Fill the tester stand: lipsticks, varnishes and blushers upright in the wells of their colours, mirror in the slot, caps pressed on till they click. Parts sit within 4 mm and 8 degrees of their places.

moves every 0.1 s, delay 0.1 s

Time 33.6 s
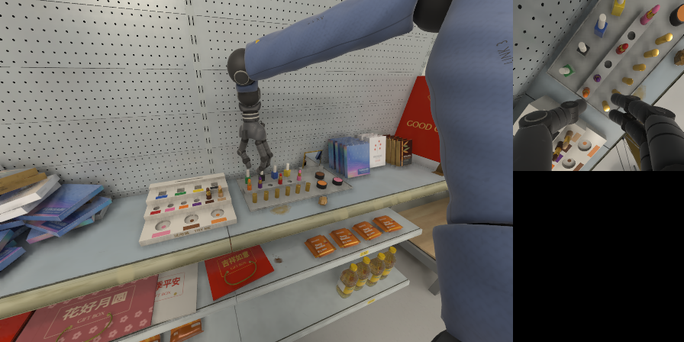C528 R500580406507600498581493442038t500469676i515530678m485529678e584467348 E482528

R505518511
R500512505501500500500
R499507501
R500503499
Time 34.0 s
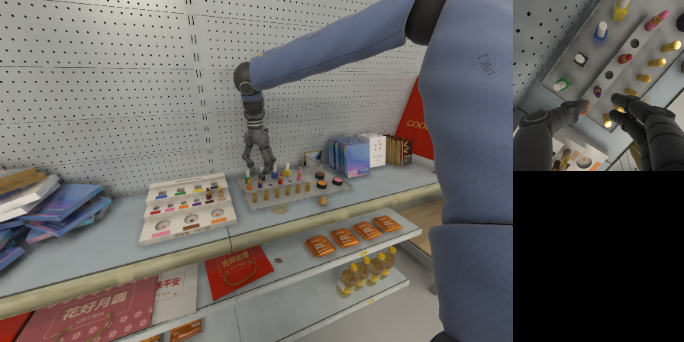C528 R502586409507600498581493442038t500469676i515530678m485529678e585471351 E482528

hold
hold
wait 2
R499506498500501500500t500504500i500495500m500496500
R499514498
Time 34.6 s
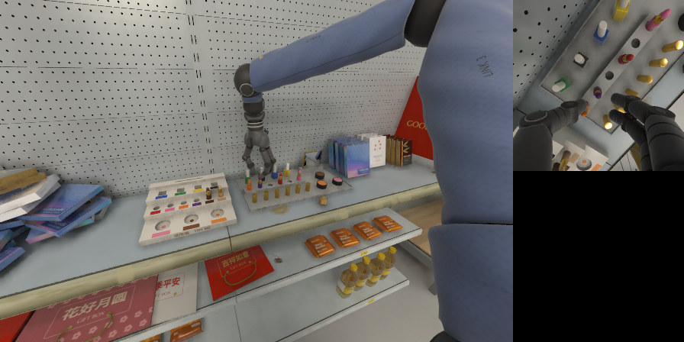C528 R502587410507600498581493442038t500469676i515530678m485529678e585472352 E482528

R500519499t500504500
R500519499t500504500i500495500m500496500e500509508
R500515498t500504500i500496500m500496500
R499510498t500504500i500496500
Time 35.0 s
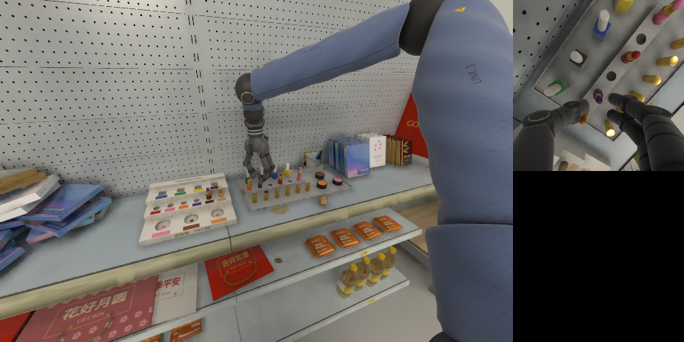C528 R502596409508600498580493441028t500474676i515524678m485525678e585475354 E482528

R499505498t500504500i500496500m500496500
R499502499t500504500i500496500m500496500
R499500499t500504500i500496500
Rt500504500i500496500m500496500
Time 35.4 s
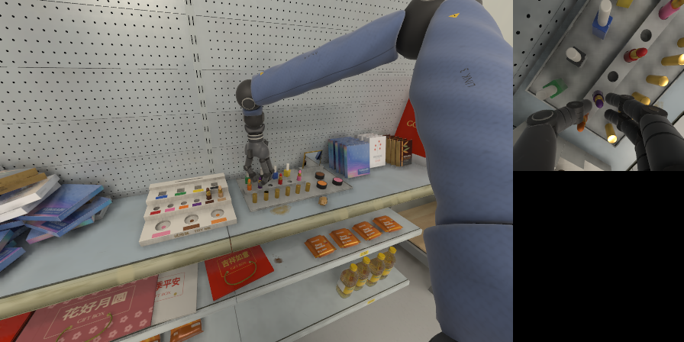C528 R502598409507600498580493441018t500479676i515520678m485520678e585476355 E482528

Rt500504500i500496500m500496500
Rt500504500i500496500
Rt500504500i500495500m500496500
Rm500496500
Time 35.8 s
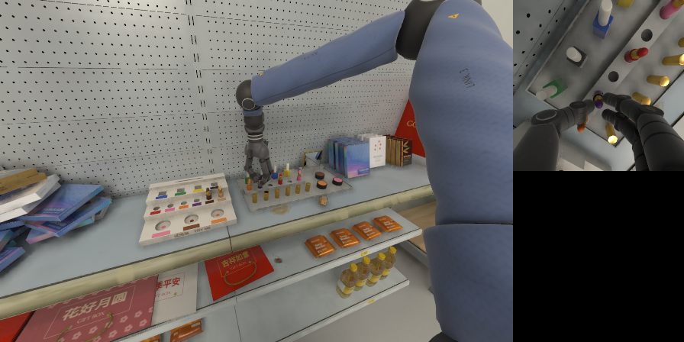C528 R502598409507600498580493441010t500483676i515516678m485516678e585476355 E482528

Rt500501499i500499499m500501500
Rt500505498i500496498m500498499
R500497498t500509496i500493497m500495498
R500494498t500510496i500491497m500493498
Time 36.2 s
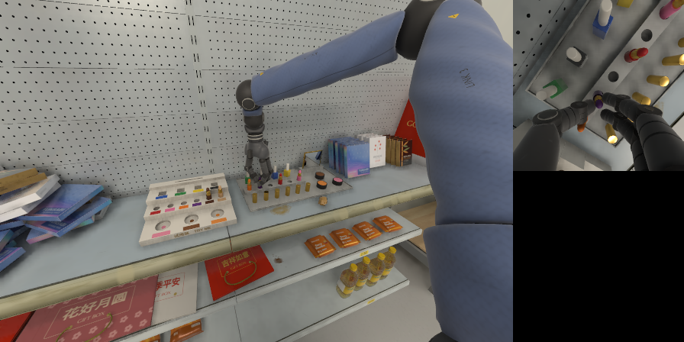C528 R502598409507600498580493441007t500485676i515515678m485514677e585476355 E482528

R499489499t500510496i500490496m500494498
R499486499i500489496
R499485499t500508497m500498499
R499486499i500488496
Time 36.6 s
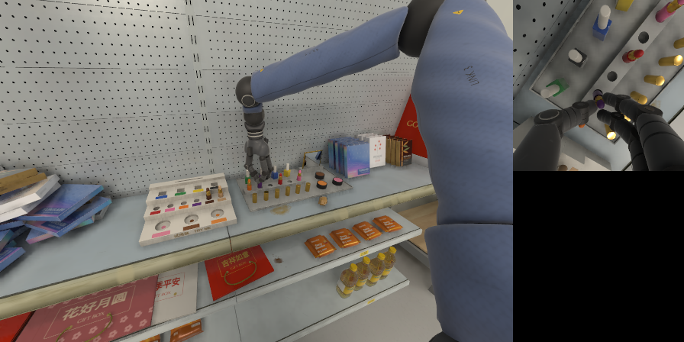C528 R502594409507600498581493441002t500487675i515515678m485508675e585474354 E482528

R499489499
R500493499
hold
hold
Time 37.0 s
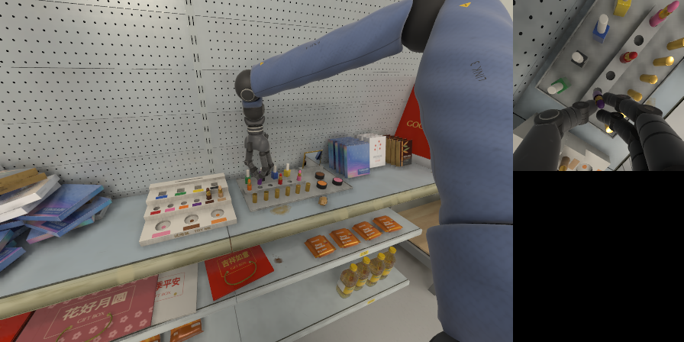C528 R502591409507600498580493441002t500487675i515515678m485507675e585473353 E482528

R499499498
hold
R499498498
R499492499
R498485498
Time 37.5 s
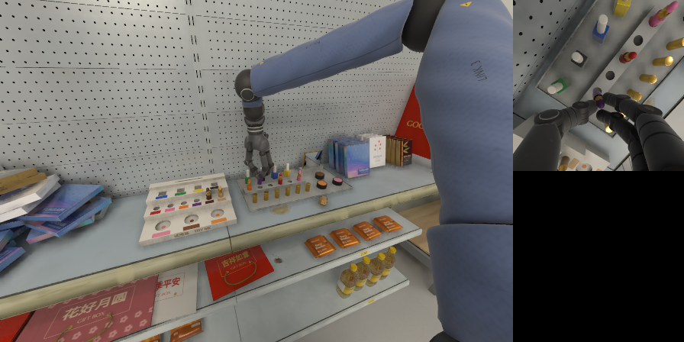C528 R502590409507600498580493441002t500487675i515515678m485507675e585473352 E482528

R493473495500499499500
R487463492e485482488
R476459487501499499500e478479486
R468462483500498499500e473481489
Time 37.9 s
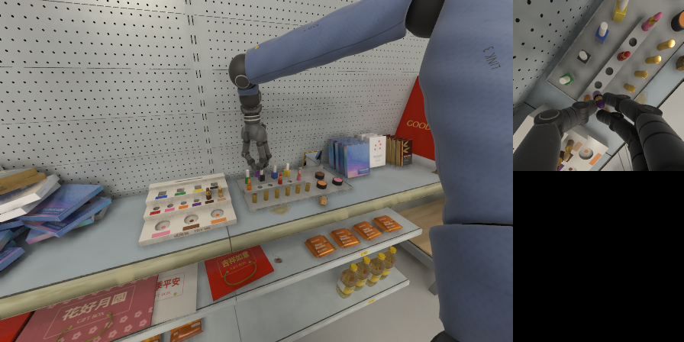C528 R497576407508600499581493442001t500487675i515515678m485507675e580465347 E482528

R461468479500498498500e467484492
R457475477e465487494
R454483476500499499500e464491496
R452488474500498499500i500487495
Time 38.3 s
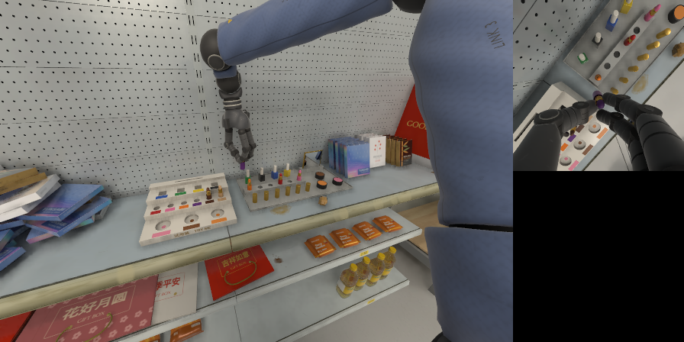C528 R479566398510599499582491444001t500487675i515515678m485507675e566458343 E482528

R452494474500498499500e461495498
R451499474499498499500e457490491
R452505474500498499500e457493492
R453510474e460501499
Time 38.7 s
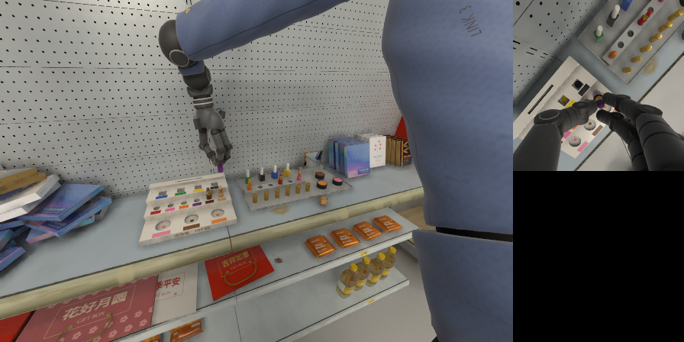C528 R459565387512599499584489446001t500487675i515515678m485507675e548455340 E482528

R456519476500498500500e465510507
R461525480
R472531485500499500500
R483533490500499500500
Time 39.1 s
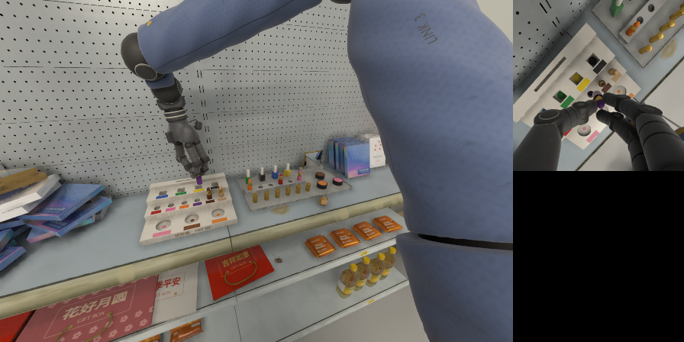C528 R443576379514599500585488448001t500487675i515515678m485507675e534459343 E482528

R492530494e493522521
R497524497e499520520
R500516499
R500509499500500500500
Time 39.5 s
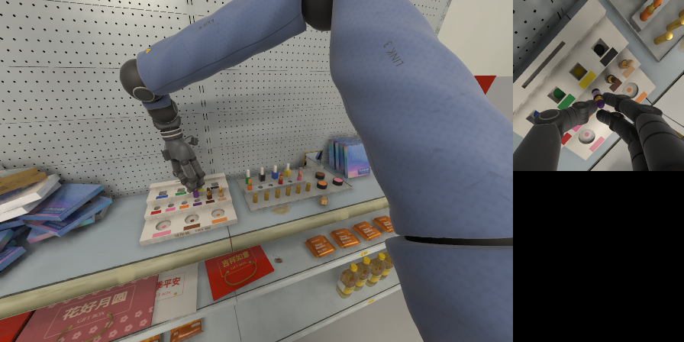C528 R441587378514599500585488449001t500487675i515515678m485507675e533466349 E482528

R499503498
hold
hold
R500499499
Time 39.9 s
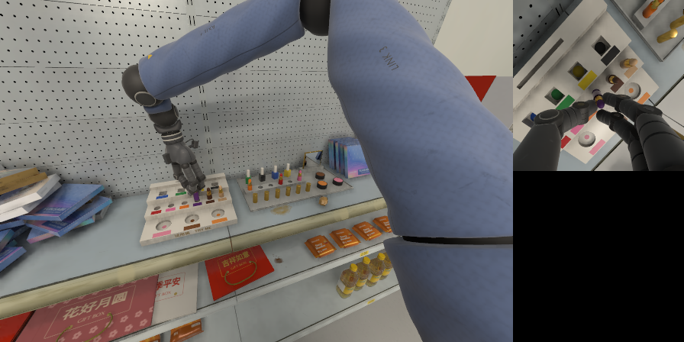C528 R441588378514599500585488449001t500487675i515515678m485507675e532467350 E482528

hold
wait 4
R499499499
R499501499
R499502499t500507498i500486494
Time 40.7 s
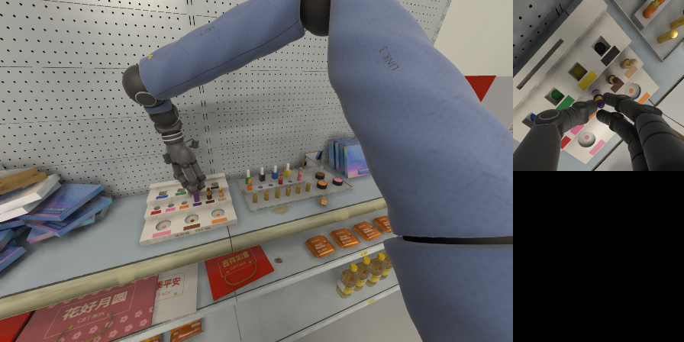C528 R441589378514599500585488449001t500487675i515515678m485507675e532467350 E482528

R499503499
R499503499
R500504499
R500504499
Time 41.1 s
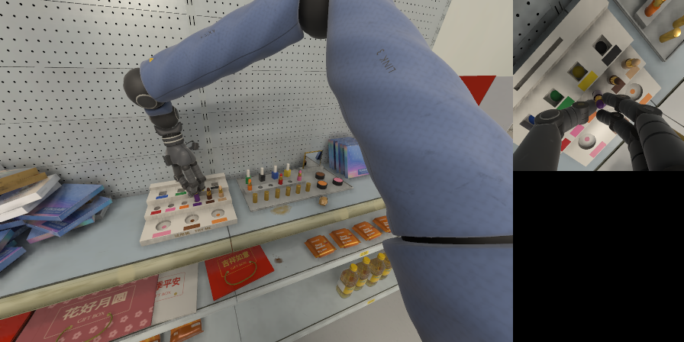C528 R441590378514599500585488449002t500487676i515514678m485507675e532468351 E482528

R499499499
hold
R500499499
hold
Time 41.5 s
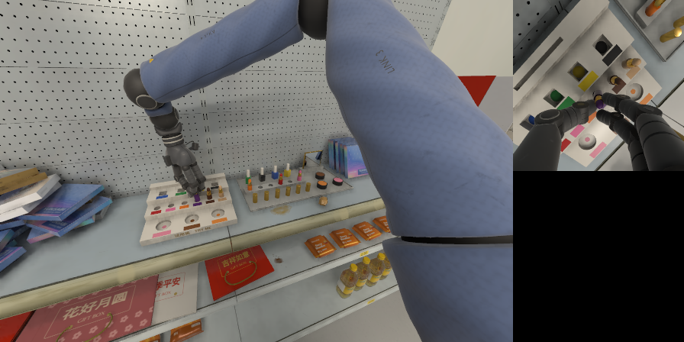C528 R441590378514599500585488449002t500486676i515514678m485507675e532468351 E482528

hold
hold
R500498499
R500497499
R499496498
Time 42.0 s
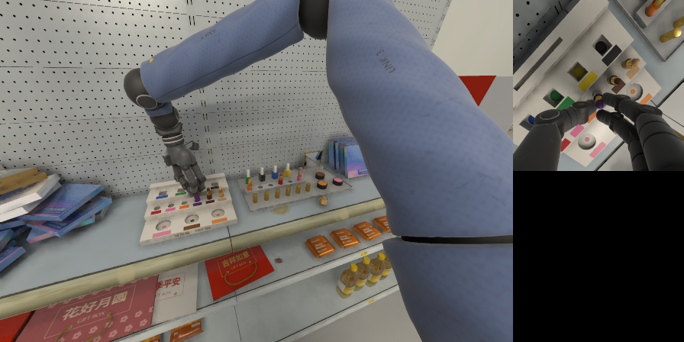C528 R441590378514599500585488449002t500486676i515514678m485507675e532468351 E482528

R499495498
hold
hold
hold
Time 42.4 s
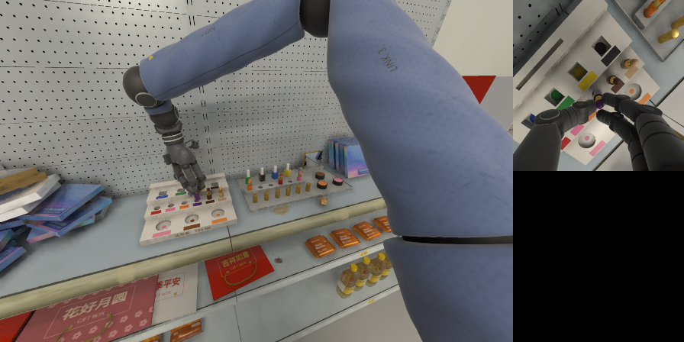C528 R441589378514599500585488449002t500486676i515514678m485507675e532467350 E482528

hold
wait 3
R500496499500500503500
R501493499499500506500
R502495499499500507500
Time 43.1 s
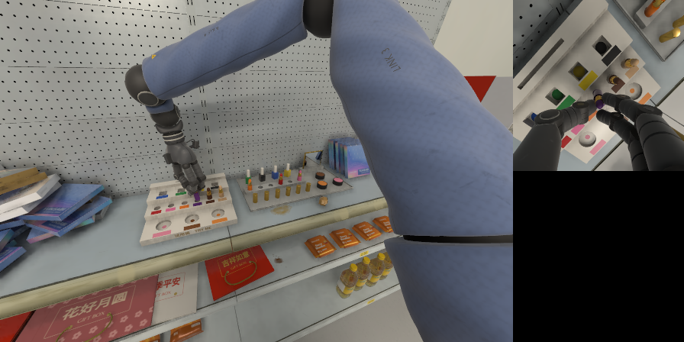C528 R442588378510600499585491449002t500486676i515514678m485507675e537468352 E482528

R501499498499500506500
hold
hold
R498499499500500501500
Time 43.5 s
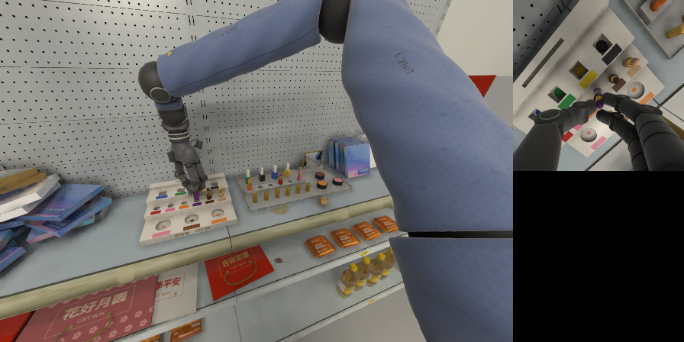C528 R441588378504600498586495449002t500486676i515514678m485507675e542469353 E482528

hold
Rt500509496i500488495m500499500
hold
hold
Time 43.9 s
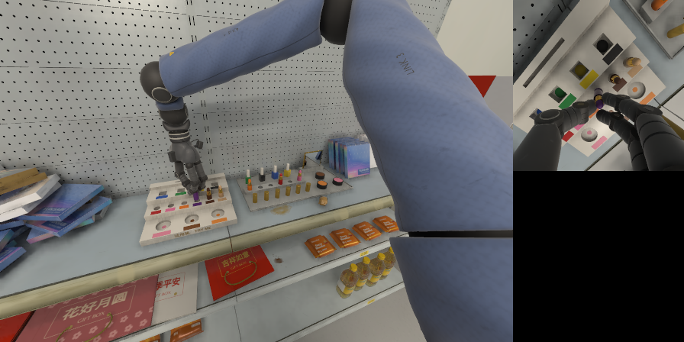C528 R441588378503600498586496449001t500487676i515515678m485507675e543470354 E482528

hold
R501501499
R502502499
R501503499
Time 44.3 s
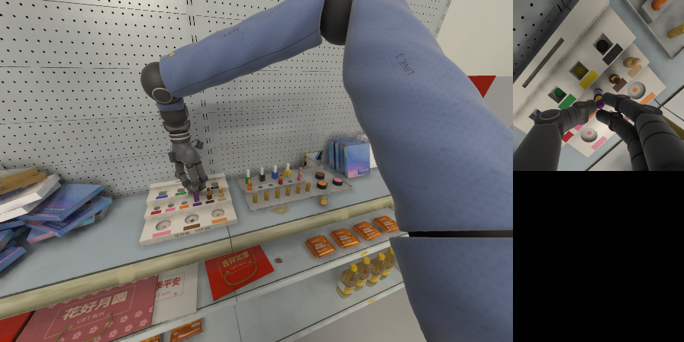C528 R442589378503600498586496449001t500487676i515515678m485506675e543470354 E482528

R500503499
R499503499
R499503499
R499504498
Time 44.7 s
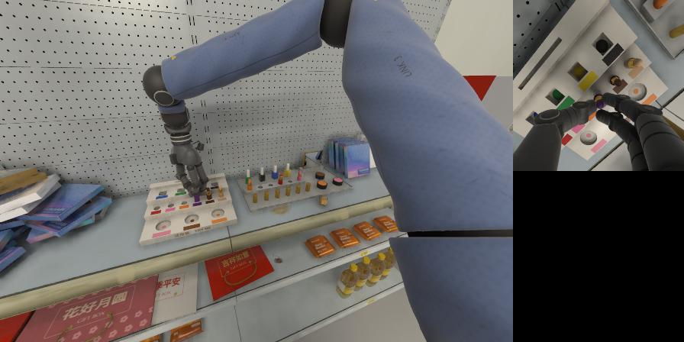C528 R442591378503600498586496449001t500487676i515515678m485506675e543471355 E482528

R500504498
R500503499
R499503499
R499504499
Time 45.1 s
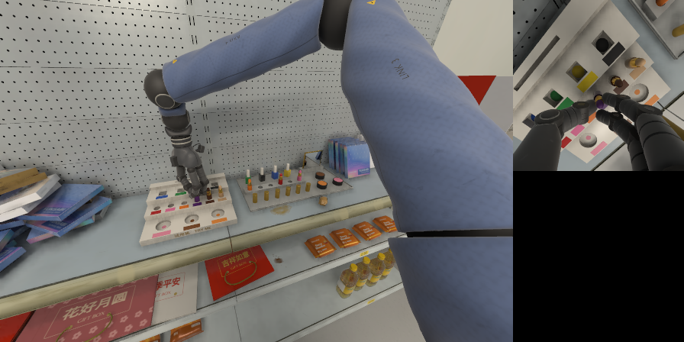C528 R442593378503600498586496449001t500487676i515515678m485506675e543472356 E482528

R499504498
hold
hold
R500499499
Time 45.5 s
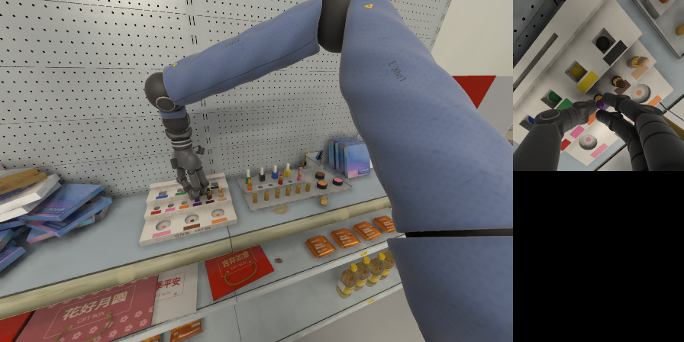C528 R442594378503600498586496449001t500487676i515515678m485506675e543473356 E482528

hold
hold
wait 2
R500500499
hold
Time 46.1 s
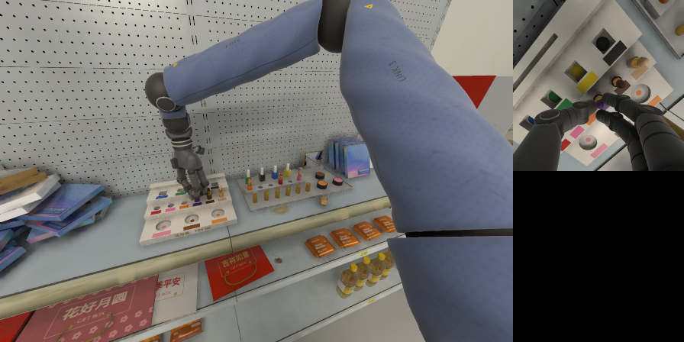C528 R442594378503600498586496449001t500487676i515515678m485506675e543473357 E482528

hold
R500498499t500506498i500490497
Rt500502499i500497499
R500497499t500499500i500501500m500501500
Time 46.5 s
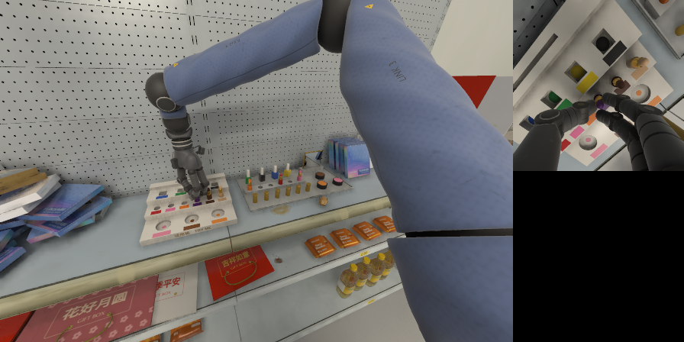C528 R442594378503600498586496449001t500487676i515515678m485506675e543473357 E482528

R499496498t500498500i500502500m500502500
R499491498t500497500i500503499m500504500
R499485498t500496499i500504499m500505500
R499474499t500487500i500512500m500516502e499487489
